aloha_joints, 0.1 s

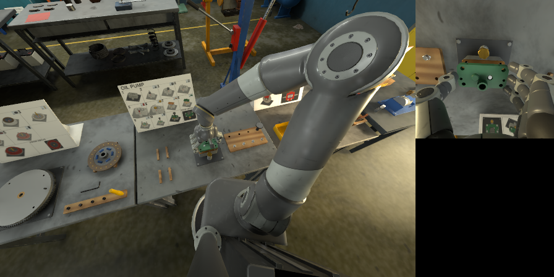R joints 19 27 62 133 -50 47 -55, 364 224 104, 0 0 -100, -39 92 0, 107, tips 0 -70 176, 30 57 178, 0 60 178, -30 56 178. Torso joints 759. Base. Head 8 60. Camera 6 166 791, 50 7 -87, 14 -99 0
[0.330, 0.469, 1.077, 2.321, -0.876, 0.821, -0.955, 0.70, 0.000, -0.070, 0.176, 0.030, 0.057, 0.178, 0.000, 0.060, 0.178, -0.030, 0.056, 0.178, 0.759, 0.000, 0.000, 0.000, 0.139, 1.047]

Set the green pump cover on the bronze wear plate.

[0.308, 0.481, 1.052, 2.325, -0.893, 0.803, -0.930, 0.61, 0.000, -0.054, 0.177, 0.030, 0.048, 0.178, 0.000, 0.053, 0.178, -0.030, 0.047, 0.178, 0.759, 0.000, 0.000, 0.000, 0.139, 1.045]
